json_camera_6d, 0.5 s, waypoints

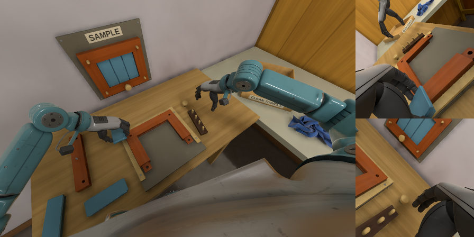R 124 -71 572, 0 57 82, -63 -64 44, 75, tips 15 2 124, 21 91 126, 4 92 125. L -239 72 516, -1 57 82, -84 44 -31, 45, tips 15 -16 124, 21 -76 125, 4 -74 125. Base. Camera 1403, 0 -57 -82
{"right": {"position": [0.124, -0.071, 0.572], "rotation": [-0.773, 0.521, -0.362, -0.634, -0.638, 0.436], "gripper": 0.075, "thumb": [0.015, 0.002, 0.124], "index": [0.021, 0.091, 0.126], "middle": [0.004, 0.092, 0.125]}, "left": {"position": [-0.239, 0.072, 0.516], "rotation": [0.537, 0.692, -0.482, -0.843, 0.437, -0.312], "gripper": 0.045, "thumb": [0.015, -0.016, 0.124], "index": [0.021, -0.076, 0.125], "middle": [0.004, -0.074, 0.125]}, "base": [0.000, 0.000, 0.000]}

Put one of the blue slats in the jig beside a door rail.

{"right": {"position": [0.124, -0.071, 0.572], "rotation": [-0.773, 0.521, -0.363, -0.635, -0.638, 0.436], "gripper": 0.075, "thumb": [0.015, 0.002, 0.124], "index": [0.021, 0.092, 0.125], "middle": [0.004, 0.093, 0.125]}, "left": {"position": [-0.140, 0.055, 0.528], "rotation": [0.552, 0.686, -0.474, -0.834, 0.454, -0.314], "gripper": 0.030, "thumb": [0.018, -0.048, 0.116], "index": [0.020, -0.050, 0.118], "middle": [0.004, -0.065, 0.122]}, "base": [-0.001, -0.001, 0.000]}
